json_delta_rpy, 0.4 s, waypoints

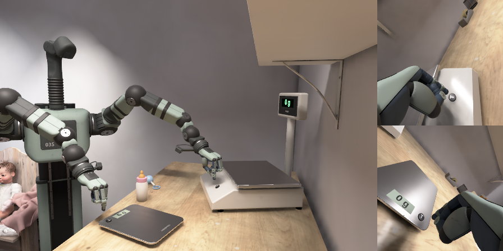R 598 93 61, 24 9 -97, 89 38 26, 0, tips 18 37 67, 15 40 105, 5 37 62, -9 34 56. L 609 499 101, 25 6 -97, -93 -25 -26, 0, tips 18 -37 68, 14 -41 105, 6 -36 62, -8 -34 55. Camera 1393 -48 415, -87 48 -12, 48 87 1

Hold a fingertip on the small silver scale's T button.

{"right": {"position": {"x": 4.1, "y": 7.5, "z": -10.8}, "thumb": {"thumb_x": -0.1, "thumb_y": -0.1, "thumb_z": -0.1}, "index": {"index_x": 0.0, "index_y": -0.4, "index_z": 0.2}, "middle": {"middle_x": 0.0, "middle_y": -0.3, "middle_z": 0.0}, "ring": {"ring_x": 0.0, "ring_y": -0.3, "ring_z": 0.4}}, "left": {"position": {"x": -0.6, "y": -0.2, "z": -2.2}, "thumb": {"thumb_x": 0.0, "thumb_y": 0.1, "thumb_z": 0.3}, "index": {"index_x": -0.1, "index_y": 0.5, "index_z": 0.2}, "middle": {"middle_x": -0.5, "middle_y": -0.1, "middle_z": 0.7}, "ring": {"ring_x": 0.0, "ring_y": 0.0, "ring_z": -0.1}}}
